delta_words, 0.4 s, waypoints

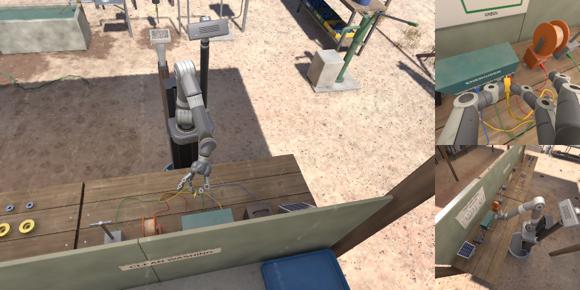R -47 1300 691, -20 72 -67, -97 -3 25, 8, tips 0 -17 175, 30 92 177, 0 15 177, -30 92 177. Camera 1554, 4 79 62, 100 -6 0

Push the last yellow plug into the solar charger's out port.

R right 116 away 23 ccw 6 close 8t500517493i500502499m500475488r500502499
